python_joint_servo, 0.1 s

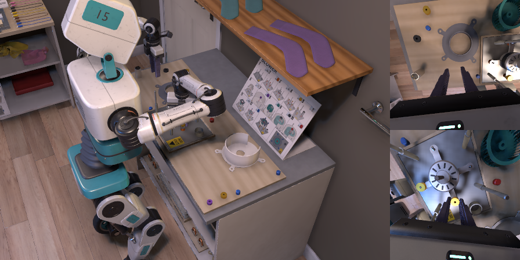R joints 100 11 -106 105 -83 74 -149, 370 5 868, 0 0 -100, 87 -50 0, 26. L joints 122 71 -118 119 -80 88 -132, 380 330 946, 0 0 -100, 6 -100 0, 37. Torso joints 334. Base. Camera -227 -1247 2142, 34 64 -69, 89 -46 0
right.servo_j([1.754, 0.199, -1.856, 1.827, -1.457, 1.290, -2.606])
right.gripper.move(0.026)
left.servo_j([2.134, 1.243, -2.057, 2.078, -1.397, 1.529, -2.297])
left.gripper.move(0.037)
torso.move(0.334)
base.move(0.000, 0.000, 0.000)

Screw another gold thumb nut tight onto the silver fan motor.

right.servo_j([1.745, 0.196, -1.864, 1.825, -1.468, 1.283, -2.603])
right.gripper.move(0.000)
